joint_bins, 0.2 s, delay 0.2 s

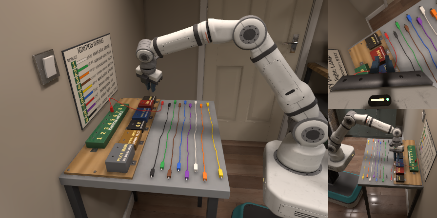R joints -5 32 75 -29 67 -66, 707 -45 986, 18 -44 -88, -96 11 -25, 17. Torso joints 364. Base. Camera 279 785 1350, 36 -81 -46, -92 -39 -4

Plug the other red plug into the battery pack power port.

128 130 148 97 118 124 38 128 128 128 128
